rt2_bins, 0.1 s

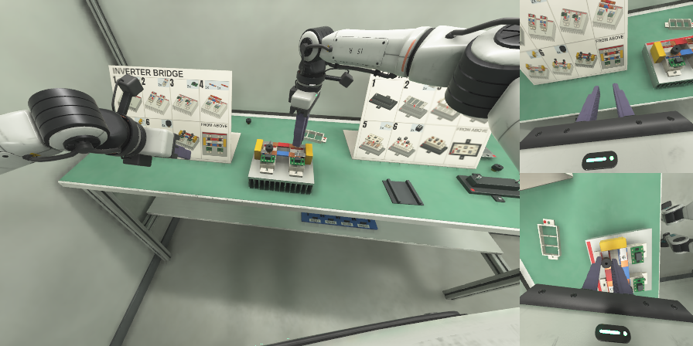R 612 -209 108, 0 0 -100, -82 57 0, 24. L 548 143 149, 62 -18 -77, -29 -96 0, 32. Base. Camera 149 -12 474, 67 -10 -73, -15 -99 0

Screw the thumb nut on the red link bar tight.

0 128 128 128 128 128 124 178 128 128 128 128 128 128 192 128 128 128
